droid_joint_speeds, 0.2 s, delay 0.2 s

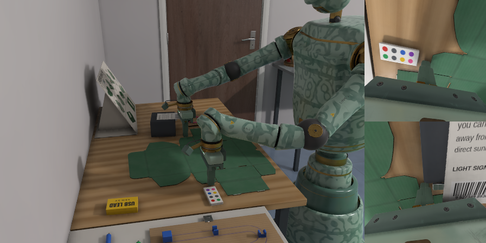R joints 69 23 -64 62 94 -107 67, 592 -204 12, 0 0 -100, 0 -100 0, 0. L joints 59 15 -39 63 81 -122 67, 591 195 18, 0 0 -100, -1 -100 0, 0. Torso joints 304. Base. Camera 844 1050 595, -17 -91 -38, -98 20 -3

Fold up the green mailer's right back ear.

[0.00, -0.03, 0.00, 0.02, -0.01, 0.02, 0.05, 1.00, 0.02, -0.06, -0.02, -0.02, -0.01, -0.01, 0.05, 1.00, 0.000, 0.000, 0.000, 0.00]
